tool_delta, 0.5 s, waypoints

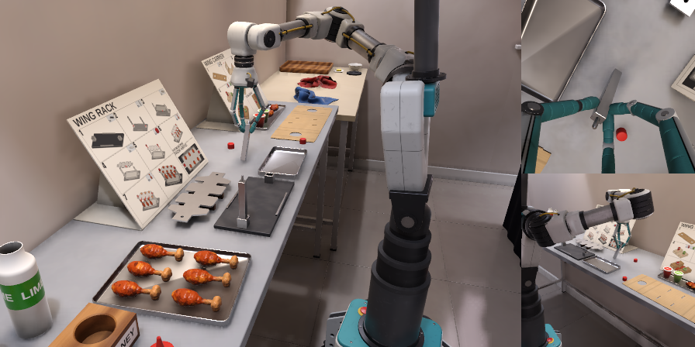R -50 448 1285, 0 100 0, -97 0 25, 9, tips 0 -20 199, 2 4 199, -7 4 197. Base. Camera 1399, 0 43 90, 100 0 0

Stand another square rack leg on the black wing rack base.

R509500469500500500491t500512496i493487495m509494496 B500500500
